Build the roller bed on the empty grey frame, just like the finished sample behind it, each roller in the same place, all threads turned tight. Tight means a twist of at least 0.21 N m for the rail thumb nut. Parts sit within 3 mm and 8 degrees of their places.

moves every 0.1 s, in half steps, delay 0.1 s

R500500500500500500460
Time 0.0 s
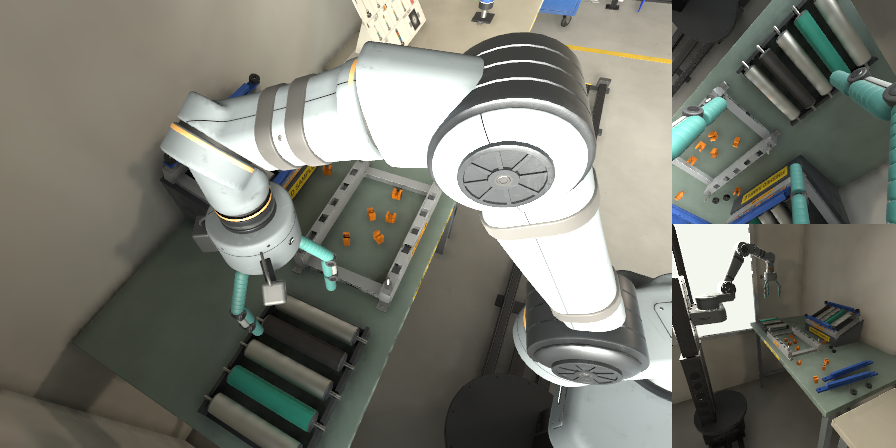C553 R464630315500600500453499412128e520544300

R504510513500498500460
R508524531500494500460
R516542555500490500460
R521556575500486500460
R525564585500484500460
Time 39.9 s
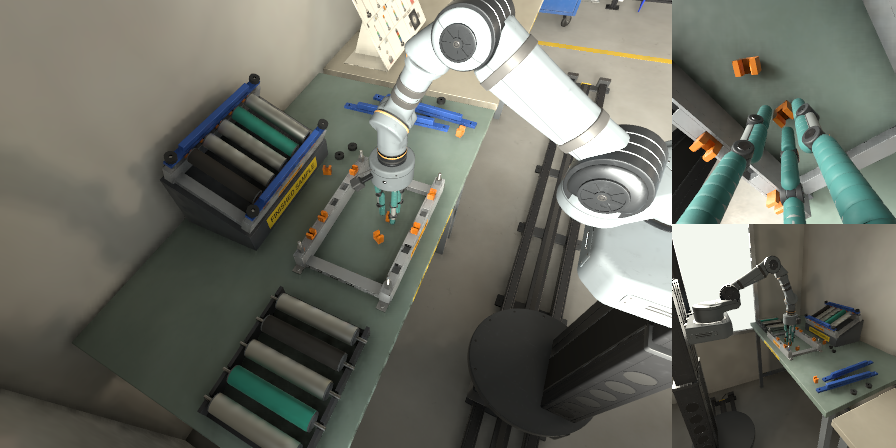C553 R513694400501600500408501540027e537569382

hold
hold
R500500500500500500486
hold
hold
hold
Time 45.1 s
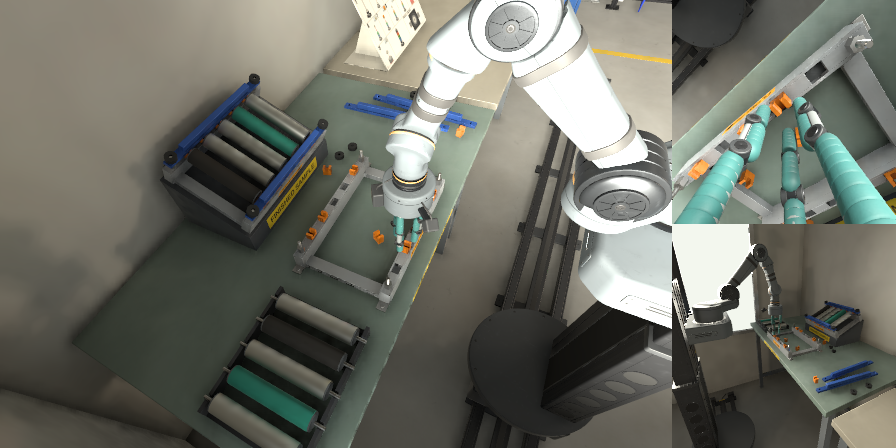C553 R517680372500600501456500410034e542554362

R442514561499504501500
R450534549499504501500
R466544534501504501500
R483540517
R493528504
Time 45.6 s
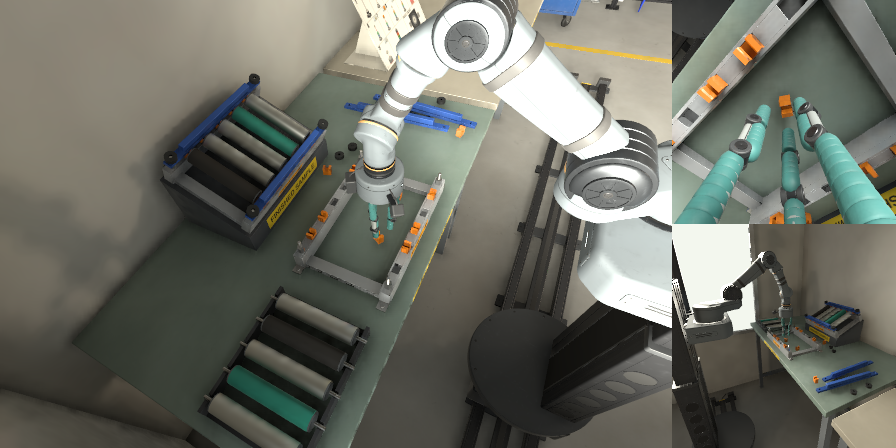C553 R505687385500600500453500412034e534563372

R499514499
hold
hold
hold
R500512500
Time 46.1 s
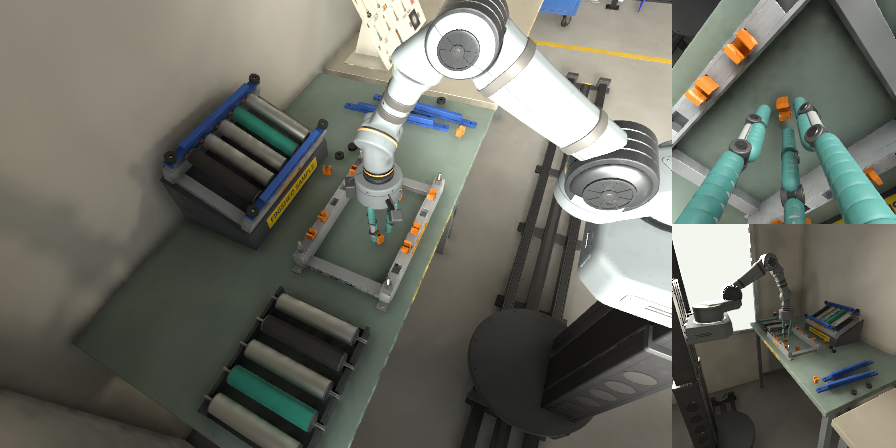C553 R504690385500600501453500412034e532566372

R500526500499502499493
R499526501
R499520501
hold
R501502499
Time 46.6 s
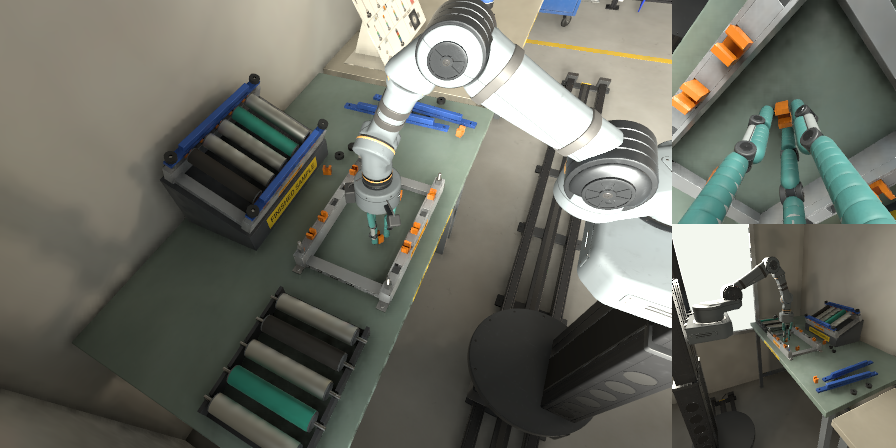C553 R504695385500600500452500412027e530570374

hold
R500500500500500500487
hold
hold
hold
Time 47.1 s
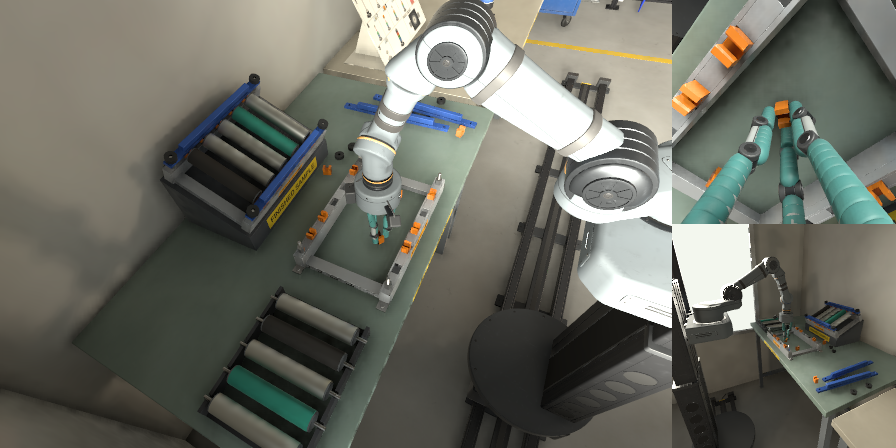C553 R504695385500600500452500412020e530570374

hold
R500500500500500500492
hold
hold
R496482504500510500500
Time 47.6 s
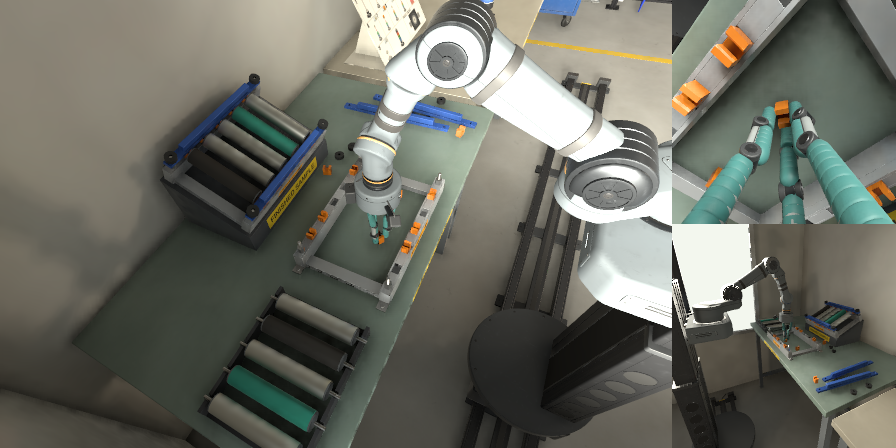C553 R504695385500600500452500412019e530570374

R489464511500522500500
R470454530500540500500
R450452547500556500500
R439458558500562500500
R435464562501564501500
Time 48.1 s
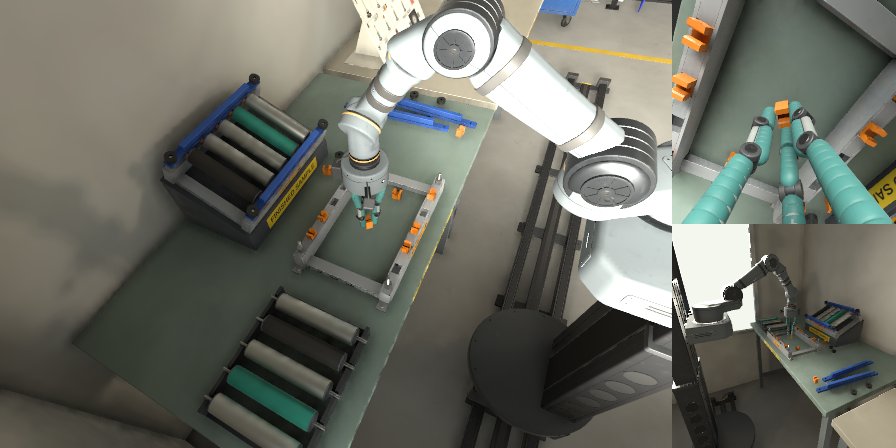C553 R496685393500600500425500434019e532567375

R435470562501564501500
R436474561500562503500
R441488554500556503500
R450504544501546501500
R470516527501530501500
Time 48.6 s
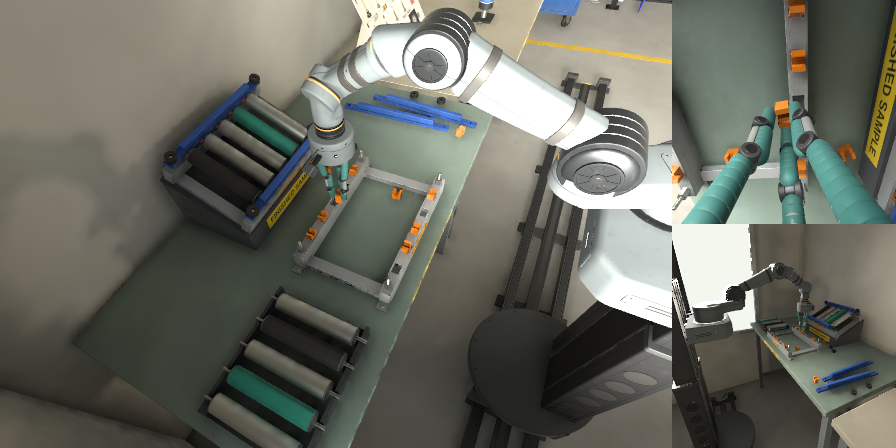C553 R479679408501600499401500486019e527577385

R487520510500516503500
R496512501
hold
R500500500501500501500
hold
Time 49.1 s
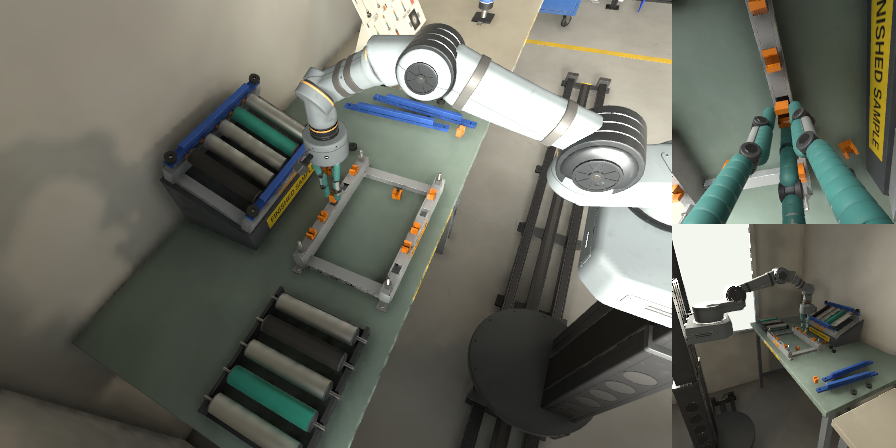C553 R477682411499600500400499497019e525584387

hold
hold
R499502499
R500506497500500497500
R500506497
R499506499
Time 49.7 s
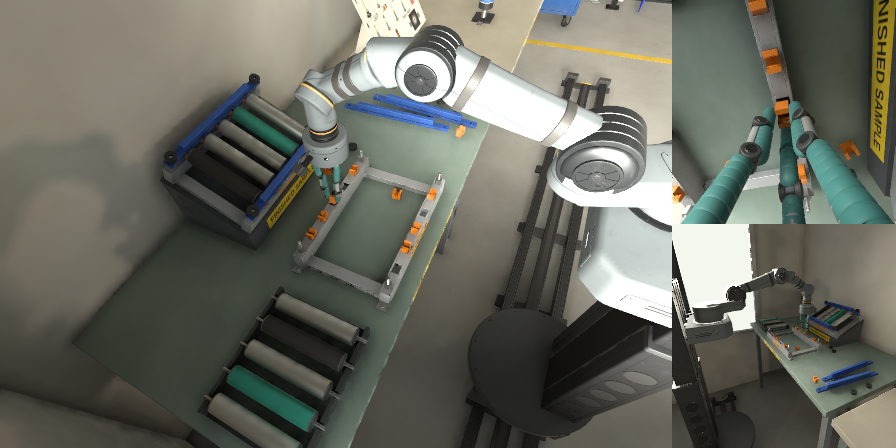C553 R477683410500600500400500497019e525584387

R499508499500498500500
R499510499
R500510500
R500510500
R500510500
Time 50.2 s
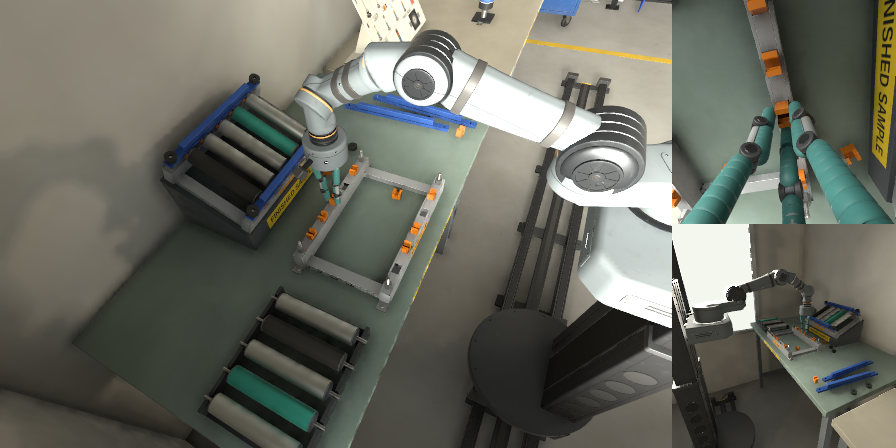C553 R476685410500600500400500496019e524586387

R500510500
hold
hold
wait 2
R500502500500500500511
hold
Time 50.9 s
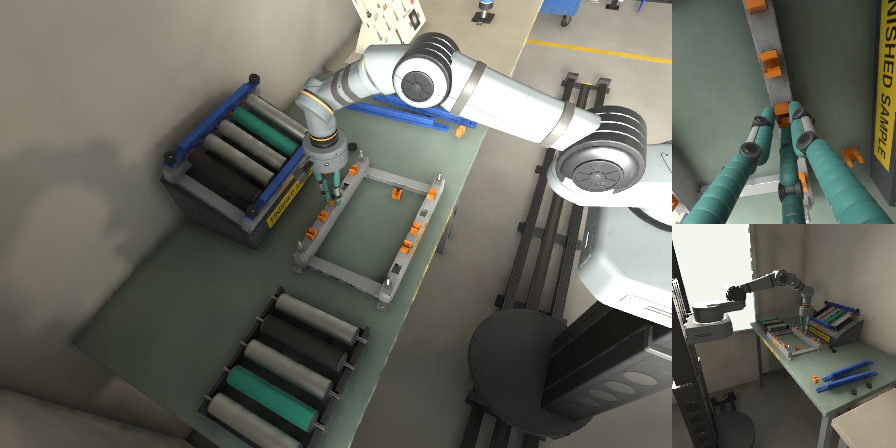C553 R476686410500600500400500496019e524587387

hold
hold
R499488501
R499468507503502503500
R500458531504506507500
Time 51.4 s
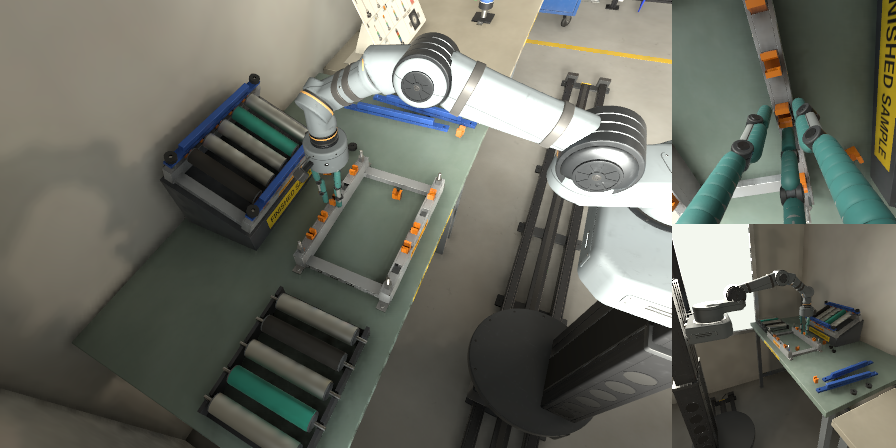C553 R476686410500600500400500496031e524587387

R501458566507508513500
R500468599508510517500
R497480610508512520500
R496496606508510520500
R493508598508510520500
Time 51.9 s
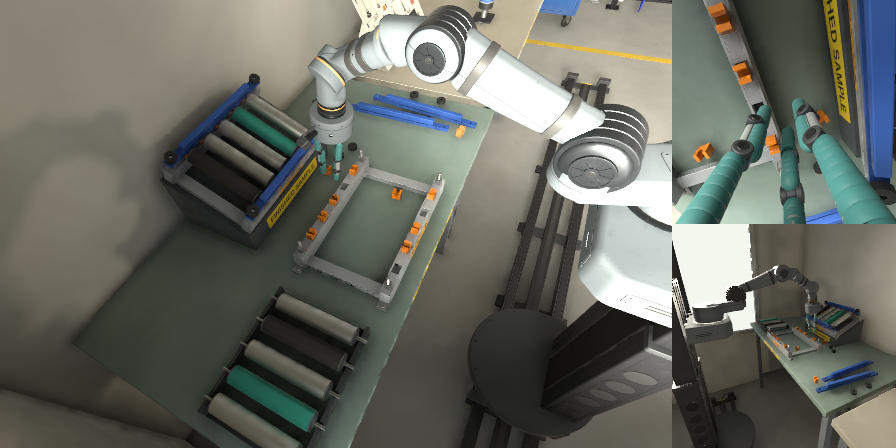C553 R476676429488599507401488504031e530580395

R491518574507508516500
R491526542506504511500
R491524514503502506500
hold
R499502499501500501500
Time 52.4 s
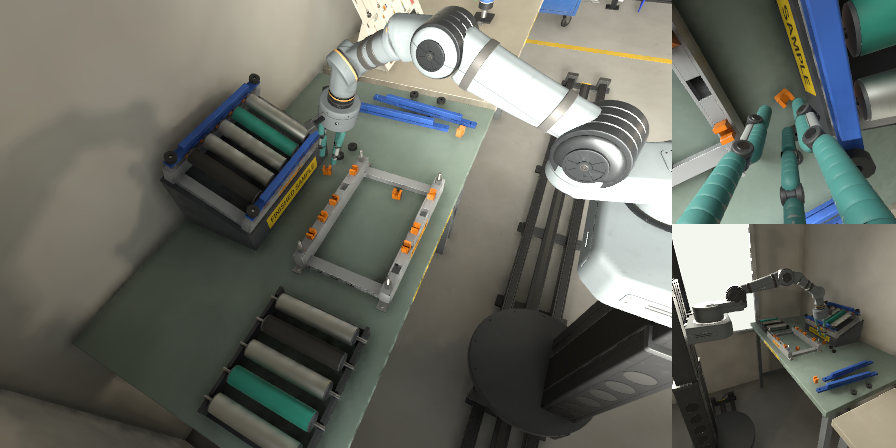C553 R474681446477596513403476509031e533585403

R500500500
hold
R497510500
R492528503499502501500
R487544507
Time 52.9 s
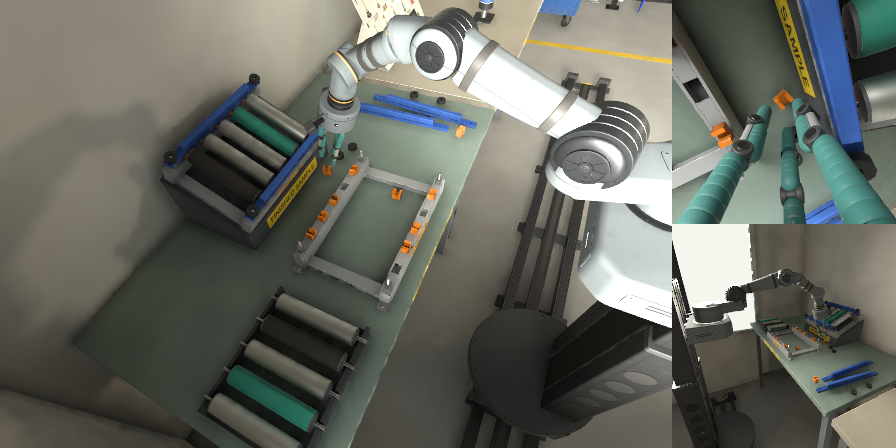C553 R473682446476596513404475509031e533586403

R486554511499504501500
R487550507499504501496
R492536506
R492522503500500500483
R497510503
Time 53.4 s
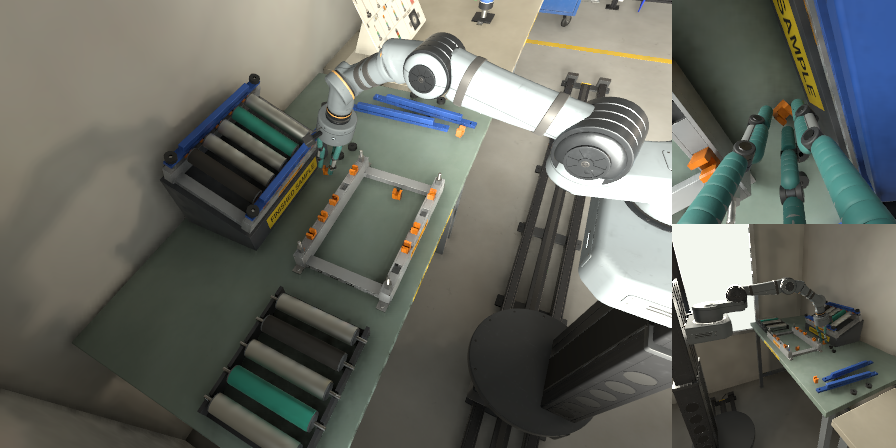C553 R470694448475596513404474512027e531598406

hold
hold
hold
R503510500500500497492
hold
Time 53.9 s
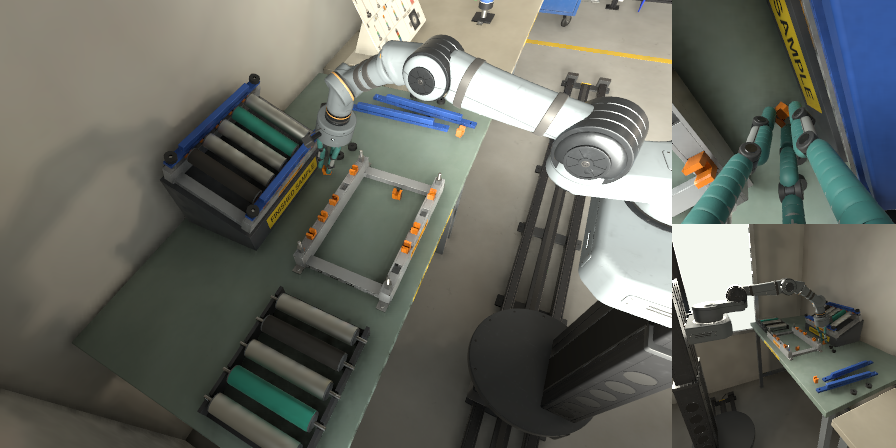C553 R470694448474596513404473511020e531598406

hold
R506496497499490496500
R510482490497478494500
R514466480496462496500
R521458468496448496500e514458503
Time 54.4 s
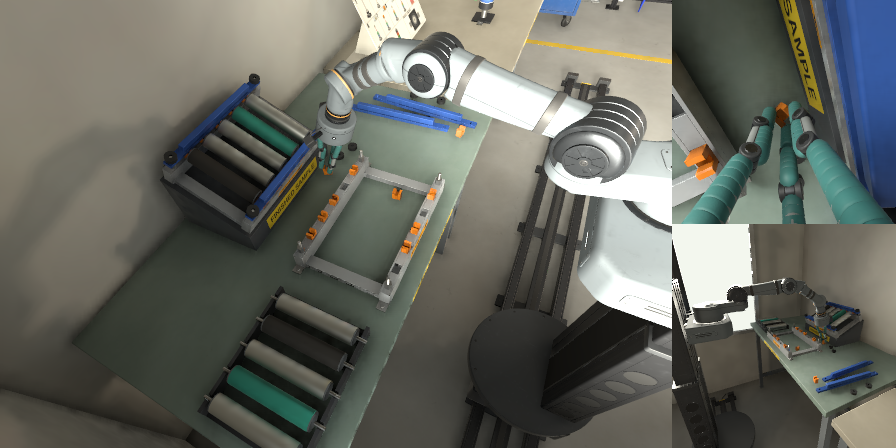C553 R471692447476596511403475504019e531596407

R526460460494440497500
R524466456493440499500
R523470455494440500500
R524470453493438501500
R527472451493440504500
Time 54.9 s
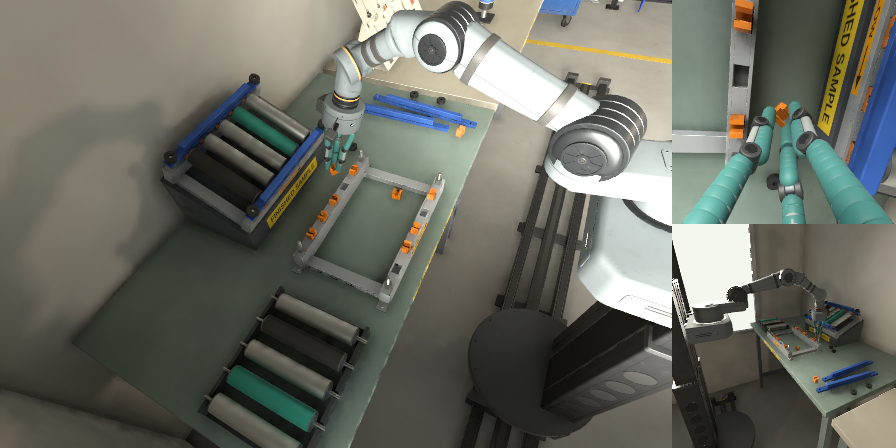C553 R477682437476597494414476454019e535584408

R526478452493442507500
R523492455494444508500
R518506462494450508500
R511514477496466507500
R506518492496482504500
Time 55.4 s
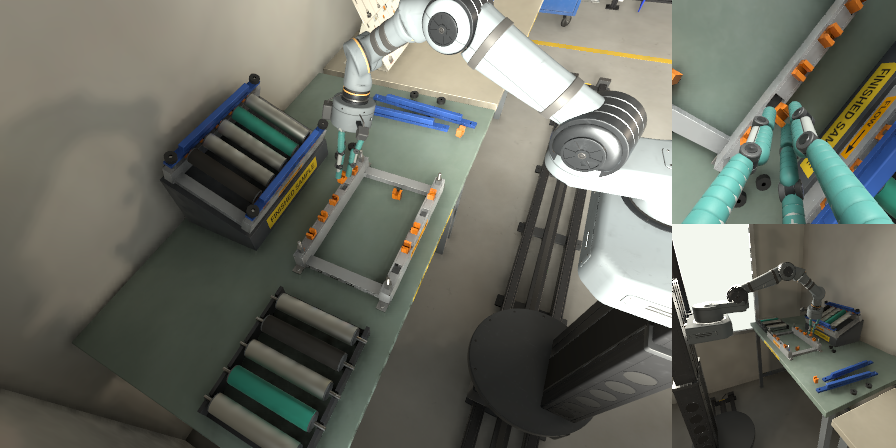C553 R483678425477595477451469419019e538578409

R501512499499492501500
hold
hold
hold
R499502501
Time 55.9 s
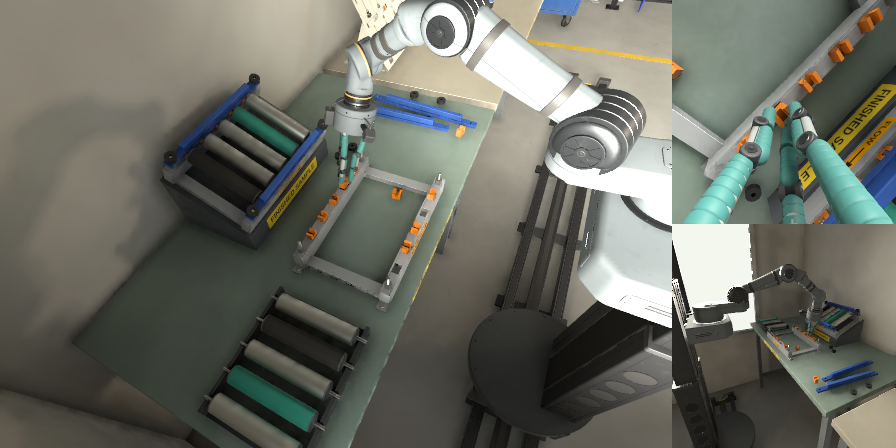C553 R484681423478594474459467415019e538580411

R497504503496500499500
R499506501496498499500
R499508501
R500510500
R500510500
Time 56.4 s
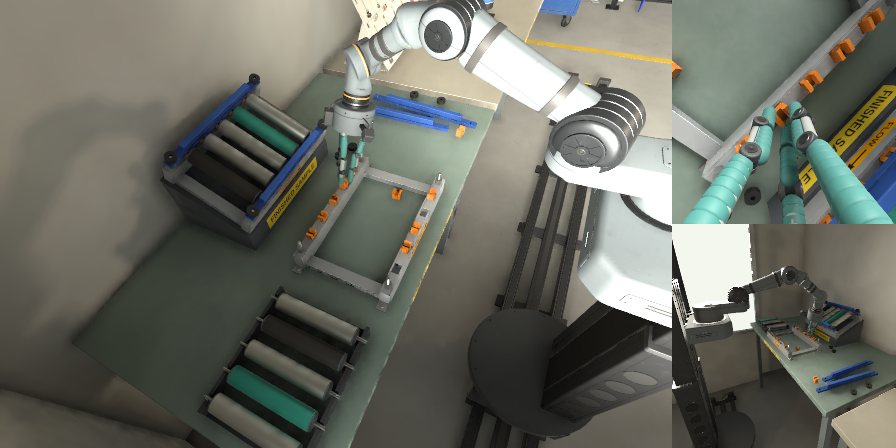C553 R483682424479594472460465415019e538582412

R500510500
R500510500
R500508500
R500504500
hold
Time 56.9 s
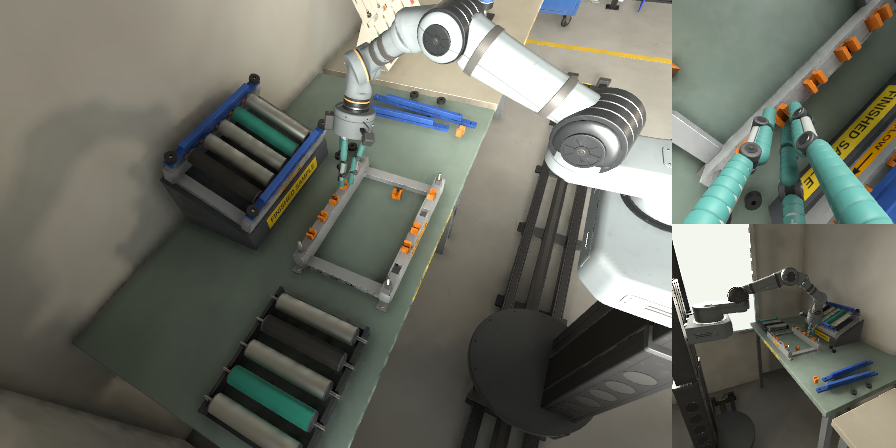C553 R483685424478594472460465415019e537584413

hold
R500502500500500500511
hold
hold
hold
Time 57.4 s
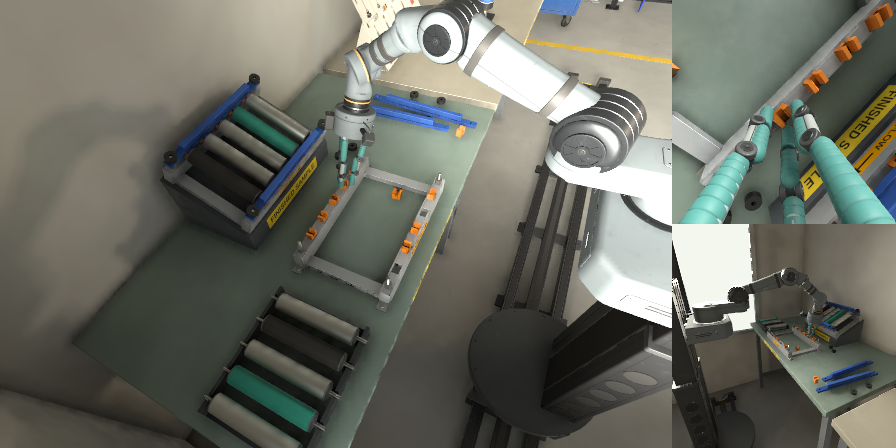C553 R483685424478593472460465415029e537584413

hold
R500498500
R501488501501500499500
R504470504501502499500
R524464513503504497504
R557470534504504493500
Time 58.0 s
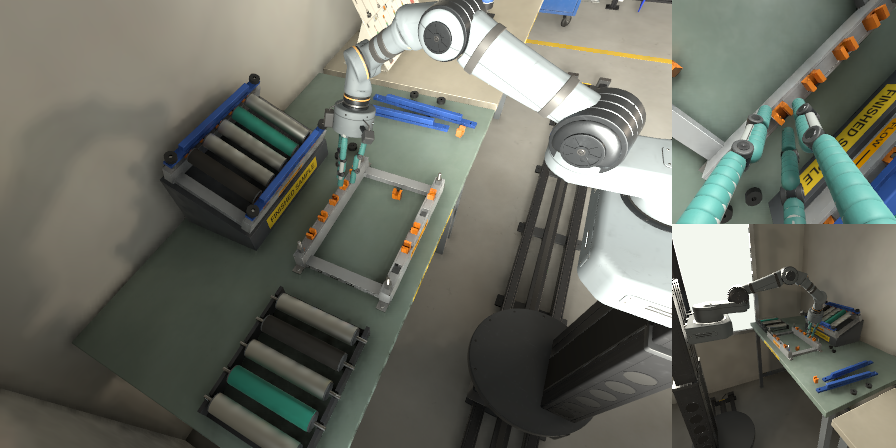C553 R484682424479594473459466415030e538582412

R581482550504506493500
R592494558506506492500
R595504558506506492500
R593506557506508492500
R595506558507508490500
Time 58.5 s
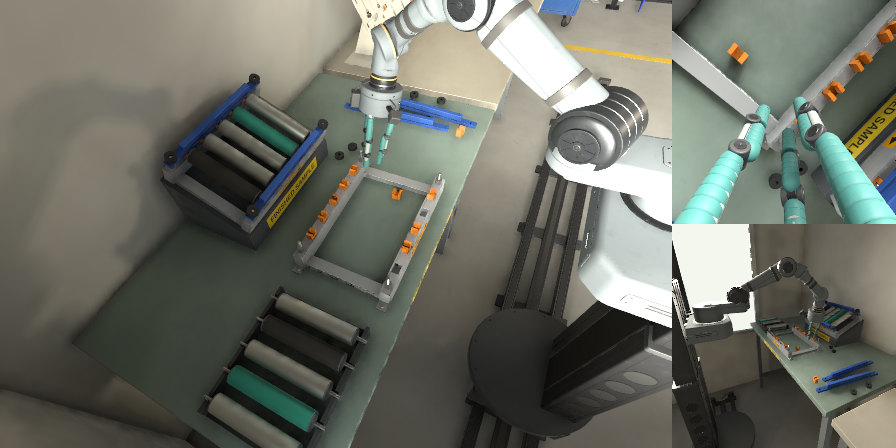C553 R504678437483596479452473416034e549572417

R595506558507506490500
R593508557507506490500
R595506558508508492500
R593506557507508493500
R595506558507508493500
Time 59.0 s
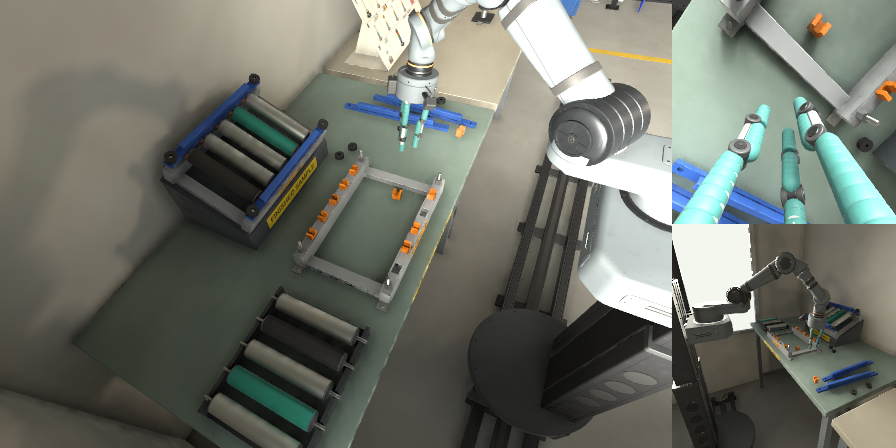C553 R530680453489598487445483418034e561568425

R593506557507506490500
R592506555507506490500
R593506557508508492500e544504521
R595508558510508493500e545506520
R588514554507508493500e542514526
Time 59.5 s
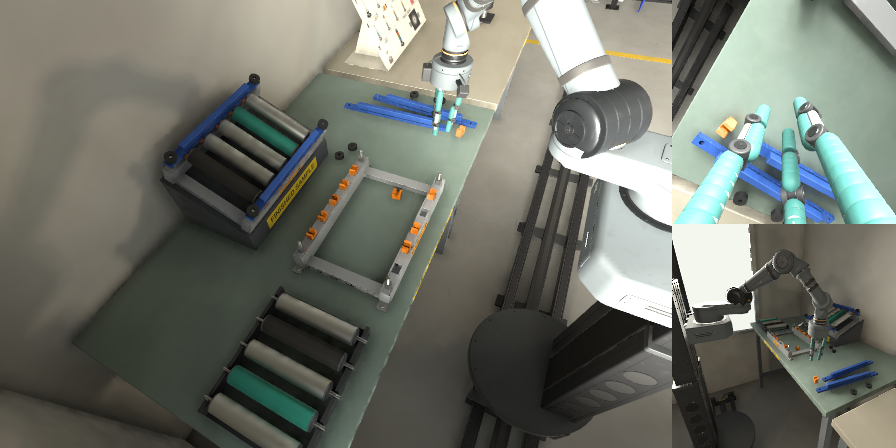C553 R556681469495600494438492422034e574568433

R581526550507506493500
R558532538506504494500
R530532518504504496500
R507524507
hold
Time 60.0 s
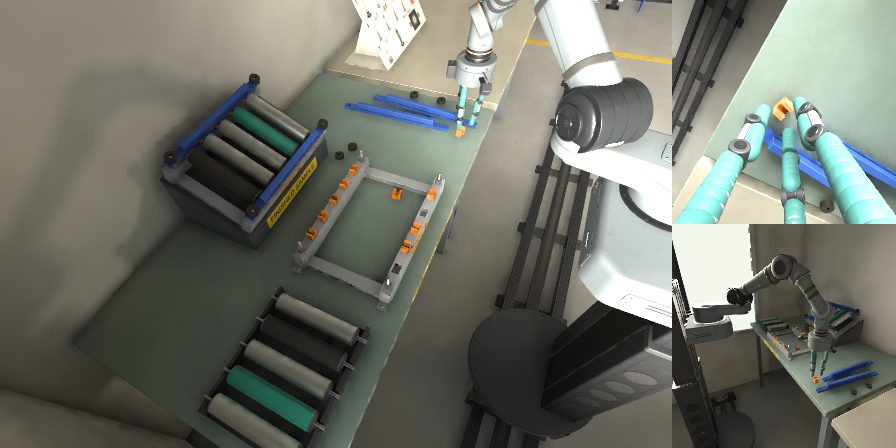C553 R574688481500600499434499425034e583573439

hold
hold
hold
R500514500
R499526501500498500493
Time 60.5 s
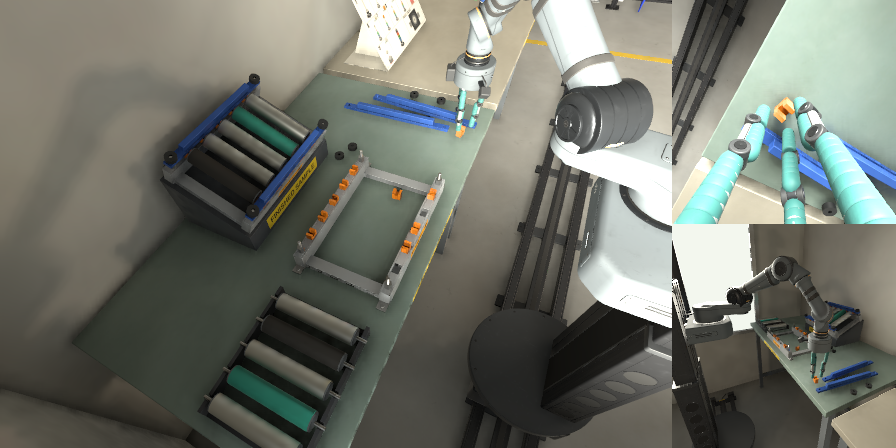C553 R574689481500600500434500425034e582574440

R500528503
R500522503503498500500
R500512500
hold
hold
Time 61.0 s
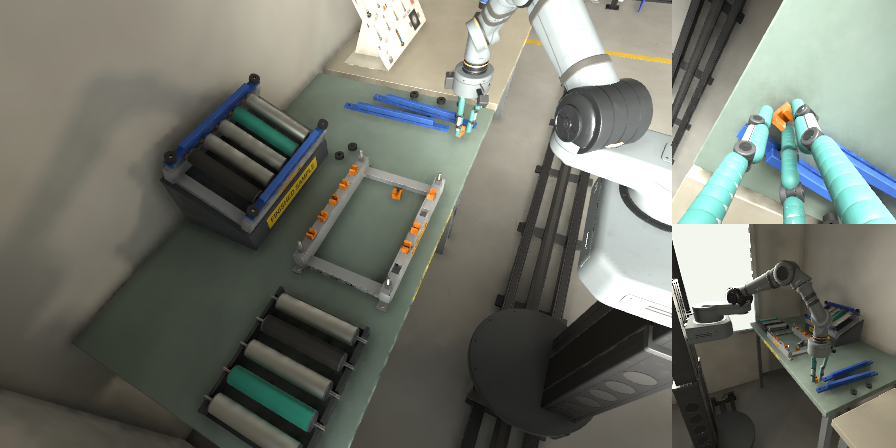C553 R574695481500600501435501424027e582578441

R500500500500500500486
hold
hold
hold
hold
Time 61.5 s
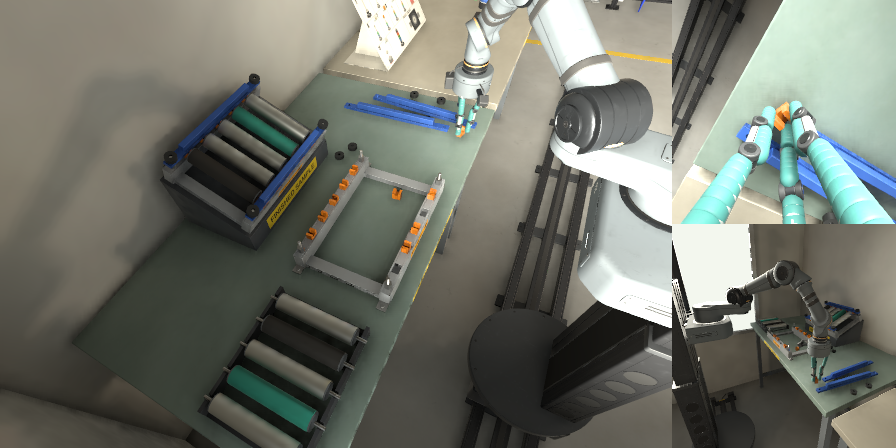C553 R574695481500600501435501424020e582578441

hold
R500500500499500501492
hold
R500500500500500500500
hold
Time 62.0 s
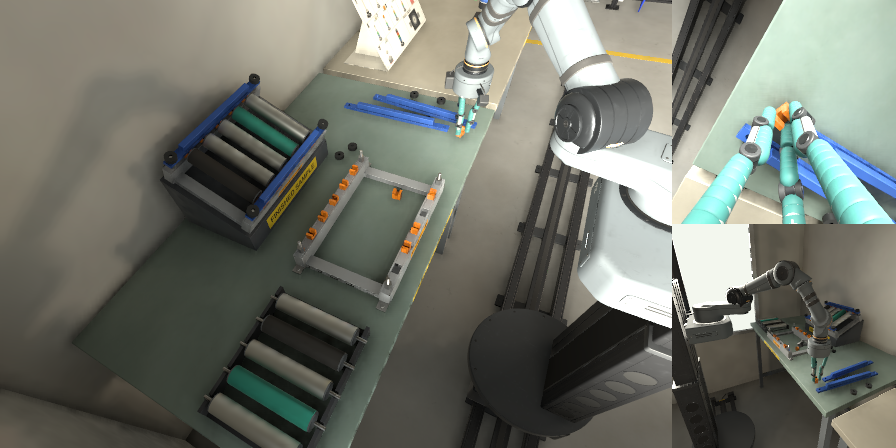C553 R574695481500600500435500424019e582578442

hold
hold
hold
R500482500
R500458500
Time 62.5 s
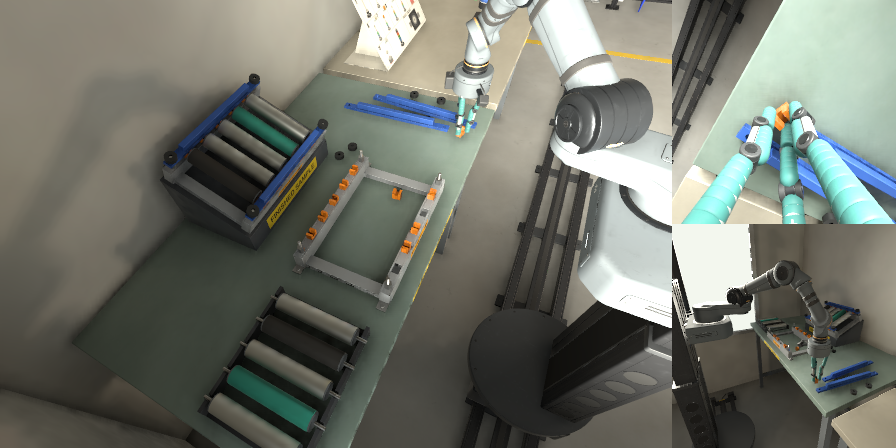C553 R574695481500600501435500424019e582578441

R500432500500498500500
R500416500499496499500
R501416499499496499500
R500426500
R500446500497498500500
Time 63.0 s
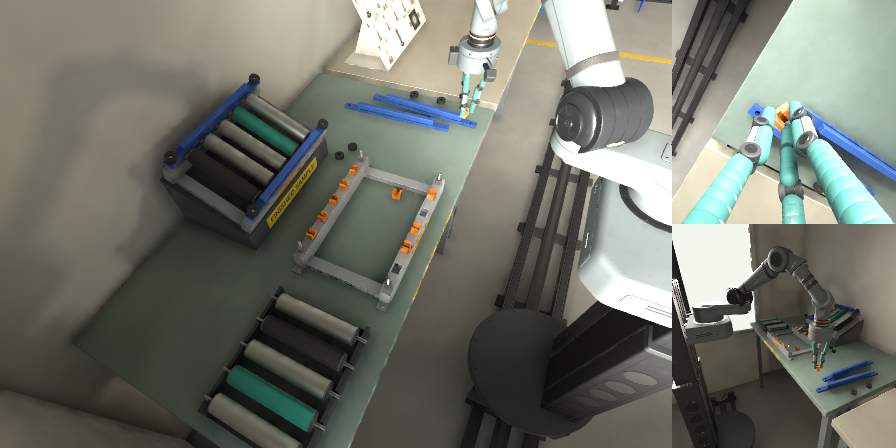C553 R574675481500600501436501423019e583566435

R500468500
R500486500500498500500
hold
hold
hold
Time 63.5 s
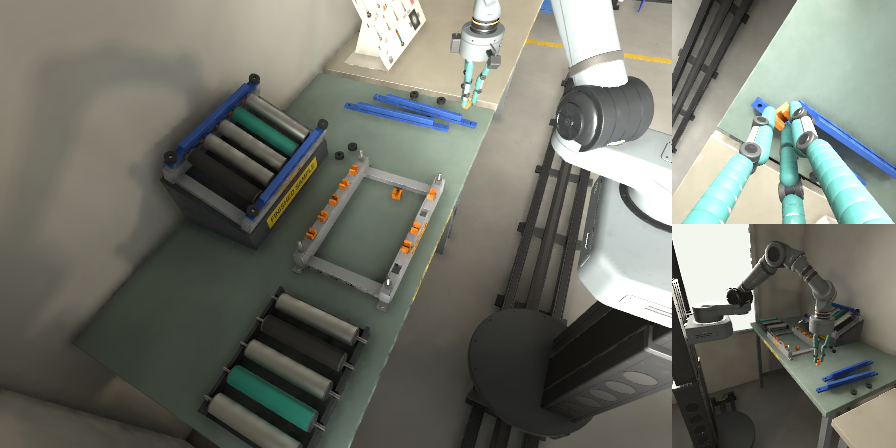C553 R574669481500600501438501422019e584562433

B500501500
B500507500
B500518500
B500531500
B500543500
B500552500
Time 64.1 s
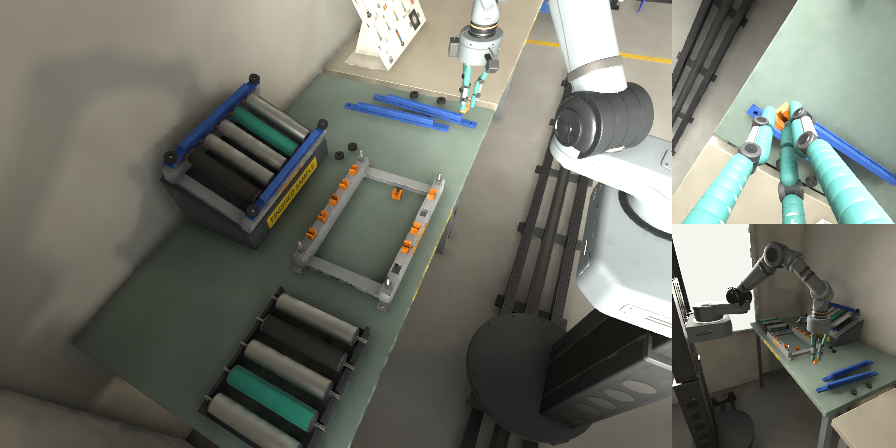C553 R571669475500600500438500422019e581562427

B500558501
B500561501
B501562500
B501560500
B500555500
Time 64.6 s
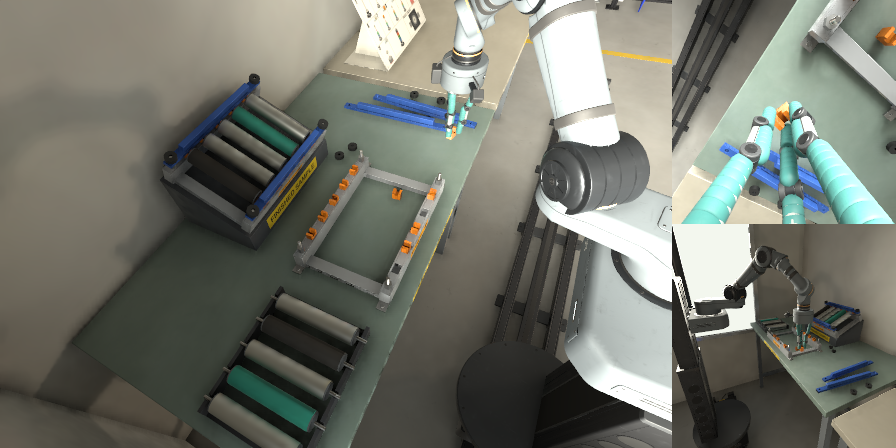C553 R556669446500600501438501422019e566562398

B500547500
B500536500
B500525500
B500513500
hold
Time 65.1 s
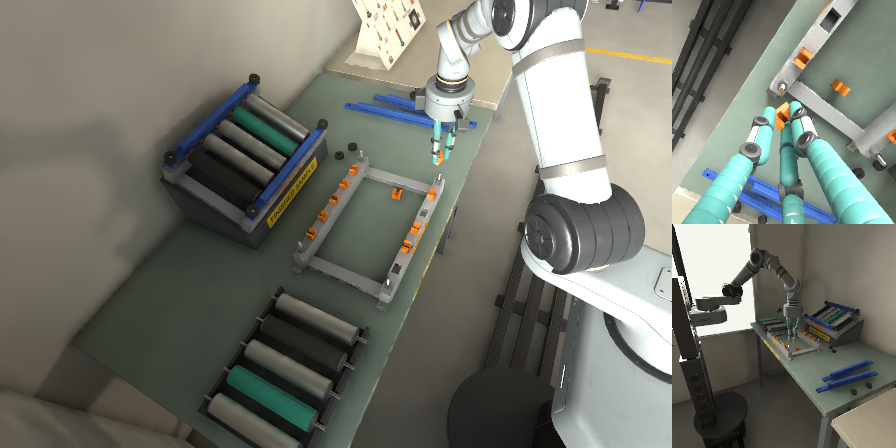C553 R544669425500600501438501422019e554562377

hold
hold
hold
hold
hold
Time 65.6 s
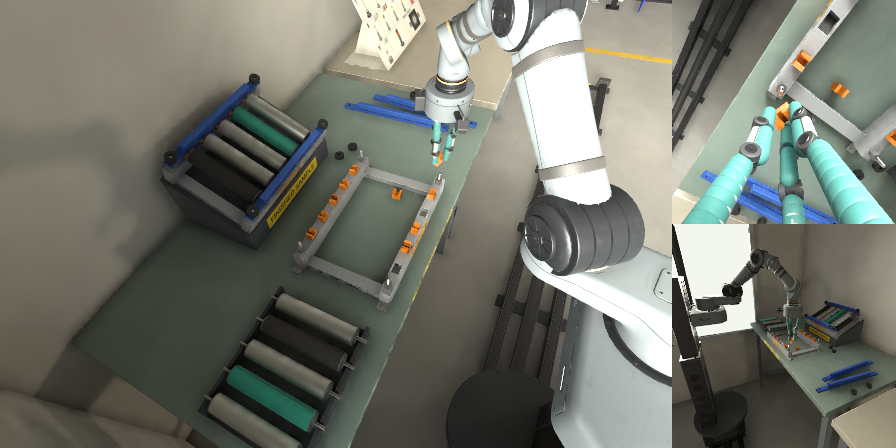C553 R544669425500600501438500422019e554562377

hold
R499500499
R493504484500498500500
R486508463500494500500
R478512441500490500500
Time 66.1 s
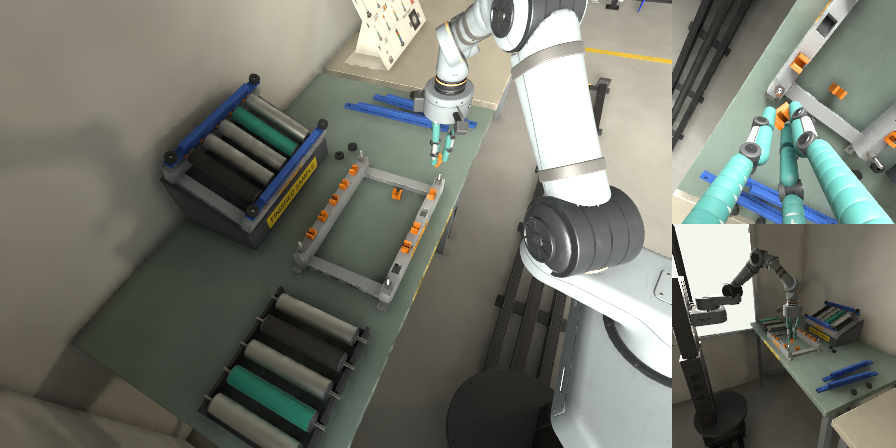C553 R544669424500600501438501421019e554562376

R469516424500486500500
R466520415499486499500
R468524416499486499500
R473532431497488500500
R479538448497490500500
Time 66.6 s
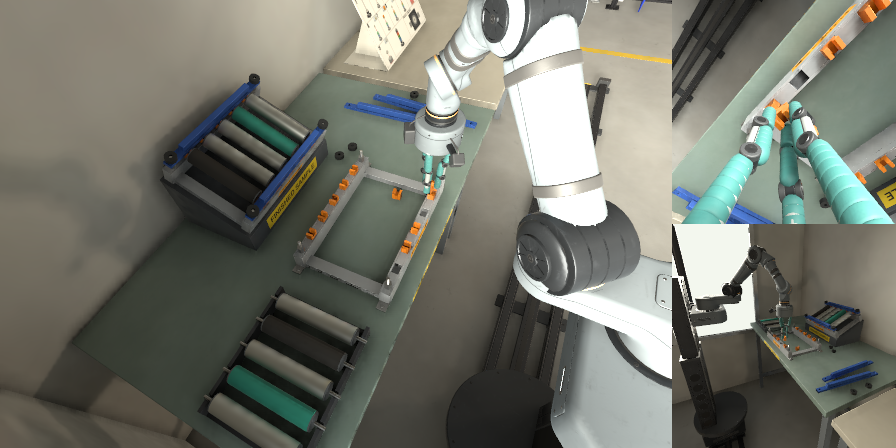C553 R536674403500600501448501415019e547557365

R489536469497492500500
R494526489
R499512499500498500500
R501504501
hold
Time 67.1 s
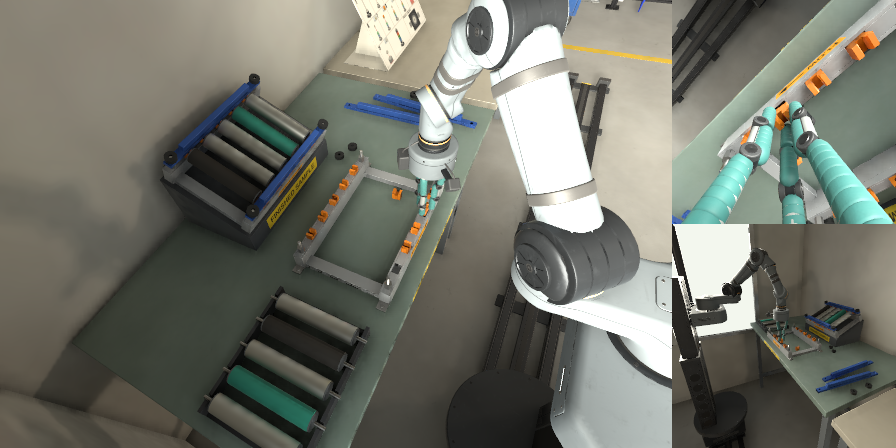C553 R533682396500600500453500412019e543559364

hold
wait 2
R500500503500498500500
R501504504501492501500
R501510504501492501500
R500510503500496500500
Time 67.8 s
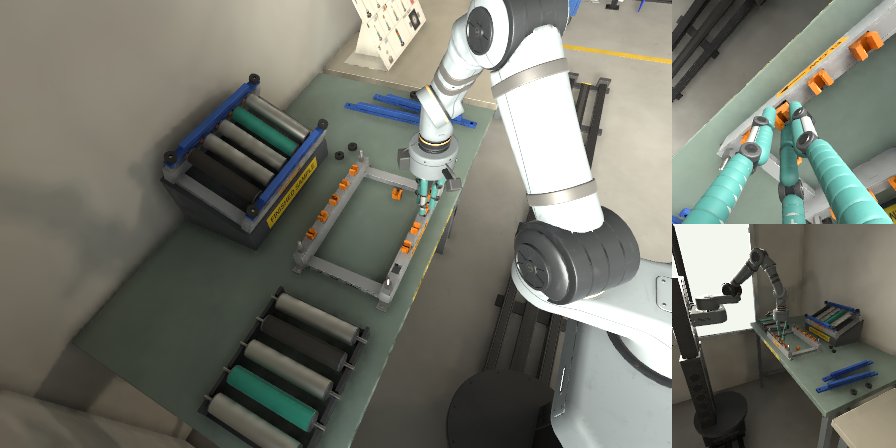C553 R533683396500600500456500410019e544560365

R499510501
R500510500
R500510500
R500510500
R500508500
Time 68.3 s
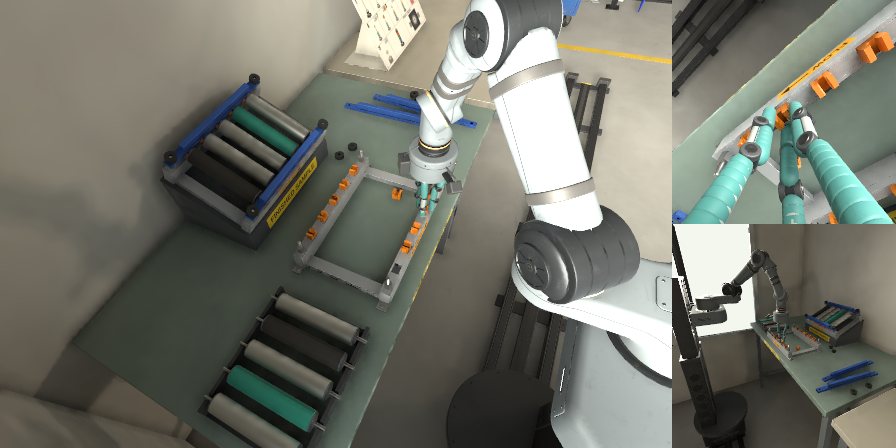C553 R533685397500600500457500409019e543562367

R500504500
hold
hold
R500502500500500500511
hold
hold
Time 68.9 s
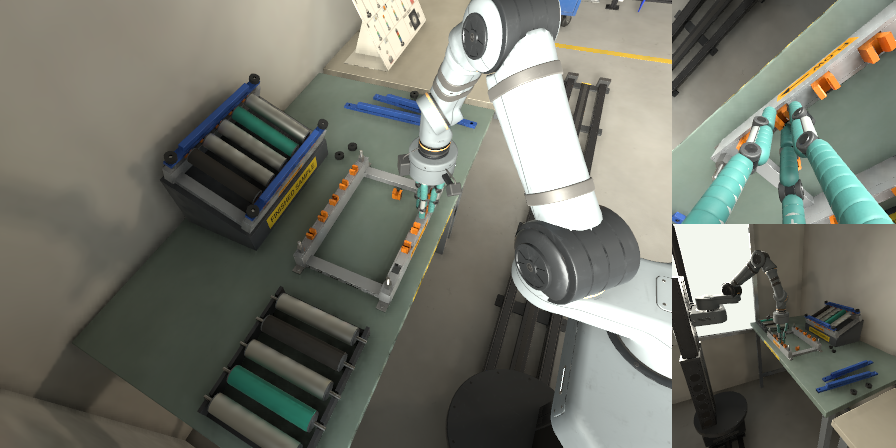C553 R533686397500600501457501409020e543562367

hold
hold
hold
R499490501500502500500
R499474501500506500500
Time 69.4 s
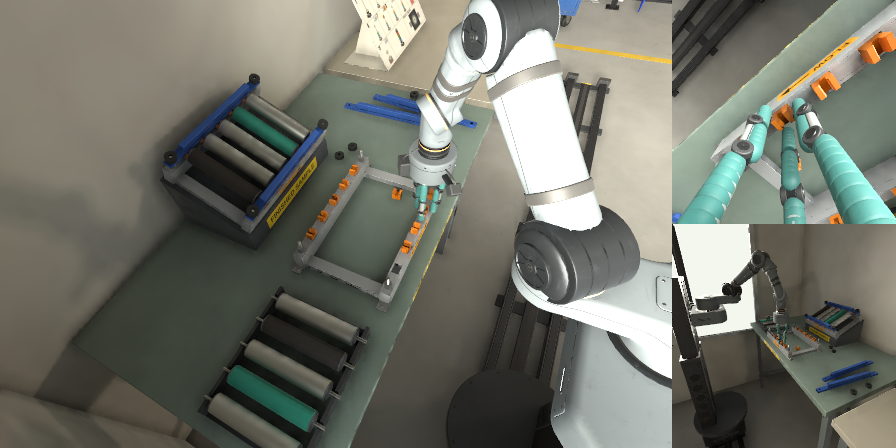C553 R533686397500600501457500410031e543562367

R490468518500514500503
R474474545499526501500
R460490571497536500500
R454508582499542499500
R456524578500542500500
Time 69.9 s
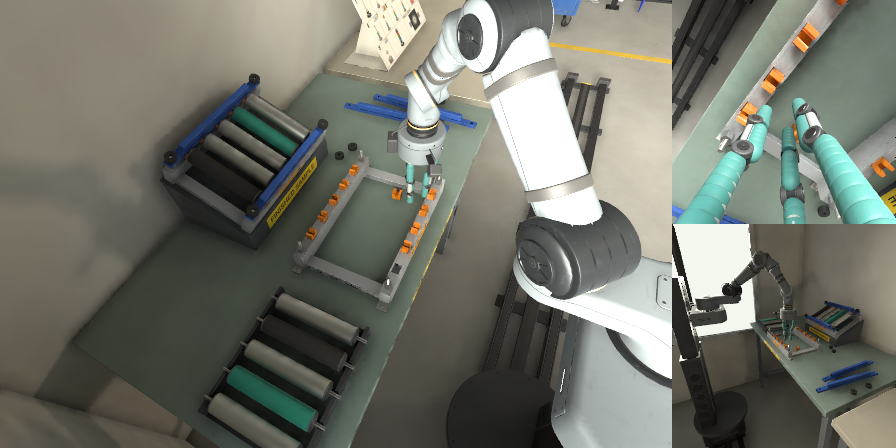C553 R527681408500600499438500422032e542563369

R462536566501538501500
R473538547501530501500
R487534524504518501500
R496524507504508501500
hold
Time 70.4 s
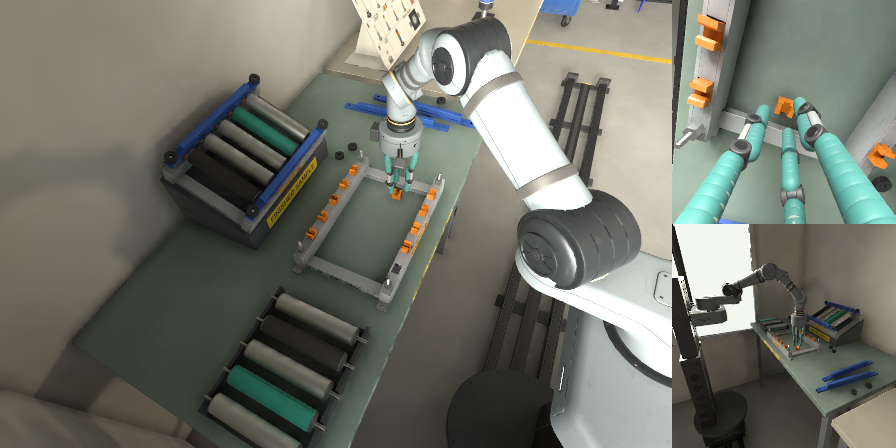C553 R519690421500600499419500442034e537578379

hold
hold
hold
R499514499500502500500
R499526499500502500493
